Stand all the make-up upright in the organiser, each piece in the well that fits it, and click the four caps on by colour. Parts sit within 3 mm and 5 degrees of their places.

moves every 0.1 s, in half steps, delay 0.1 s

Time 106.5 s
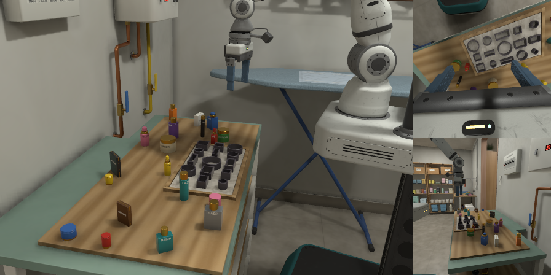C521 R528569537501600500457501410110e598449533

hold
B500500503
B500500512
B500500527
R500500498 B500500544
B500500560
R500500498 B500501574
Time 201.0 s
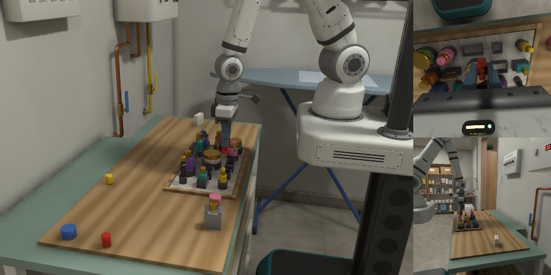C521 R520609508501600501477501403018e549461516

R503536458
R501524485
R501510496
hold
hold
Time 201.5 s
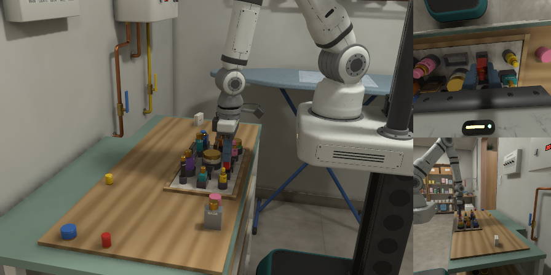C521 R521615500502600500479501402018e544466508

R500510500
R500520500
R500530500
R500532500
R500530500
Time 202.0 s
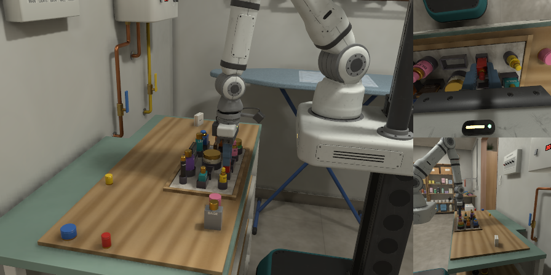C521 R521620500502600500479501402018e541469507

R500520498500500502509
R500510500
hold
hold
R500500500
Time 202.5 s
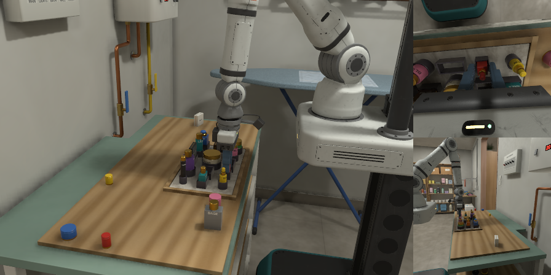C521 R521623500501600500479501402027e537473505

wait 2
R500484500
R500462500
R500434498
R499420494
R489432478
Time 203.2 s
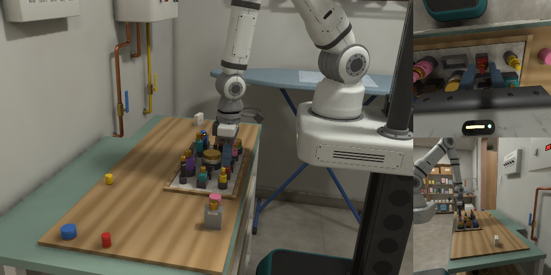C521 R520616500501600500479500402027e543467507

R478458456500498498513
R464482426
R457494405500498500500
R462498392
R467500386
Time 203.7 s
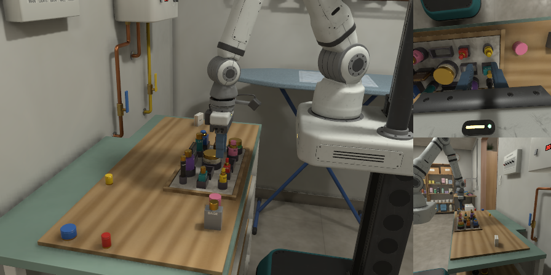C521 R514606486501600501480501402038e550463503

R475498385498498500500
R483498383498496500500
R491498383
R497498384
R503506399498498500500
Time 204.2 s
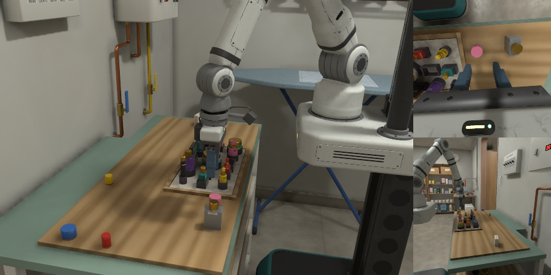C521 R508606457501600501482501402040e550469487

R505514419
R504526452
R502532479
R501524496
R502510500
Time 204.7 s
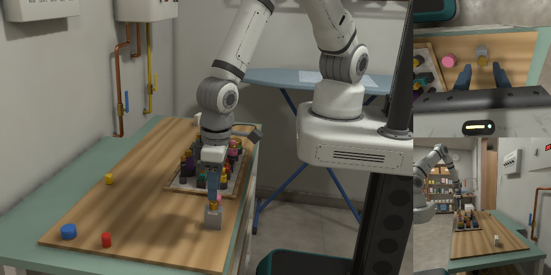C521 R509611440500600500483500402040e549476477

hold
hold
hold
R500514500
R500530500
R500548500
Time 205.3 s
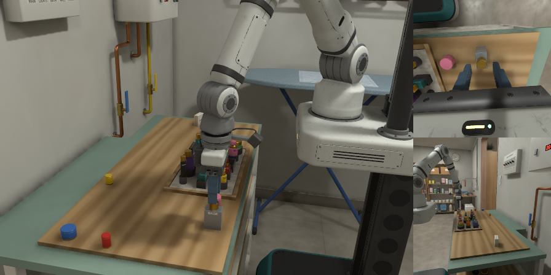C521 R509613440500600500483500402040e548477476

R500552500
R500546502
R500532500500500500482
R500518500
R500506500502500500500
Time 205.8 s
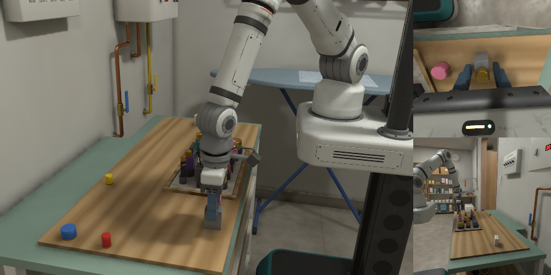C521 R509624440501600500483500402040e544484472

hold
R500500500
hold
hold
R501486504
R500470508500498500500
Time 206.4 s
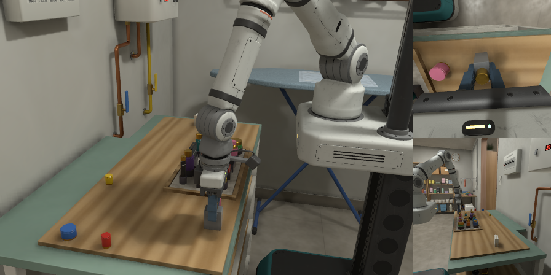C521 R509625440501600501483501402025e544485472

R498458521500488500500
R499458535500476500500
R500466545500466500500
R498470547500464500500
R496476548500462500500
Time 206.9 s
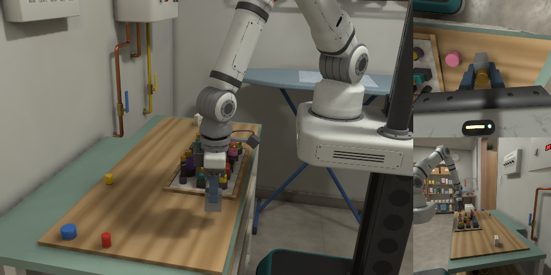C521 R509616448501600501501501400025e546478478

R496478550500462500500
R496480550500460500500
R498480549500462500500
R498482549502462500500
R497482552502462500500
